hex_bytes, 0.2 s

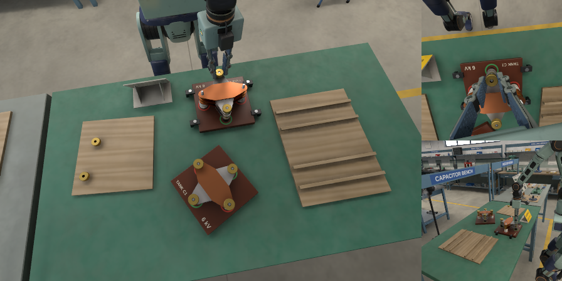R 13 496 407, 0 100 0, 94 0 33, 26. Base. Camera 602, -3 94 33, 100 3 0

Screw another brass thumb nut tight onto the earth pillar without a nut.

8008008007FC7FE819FF4800800800
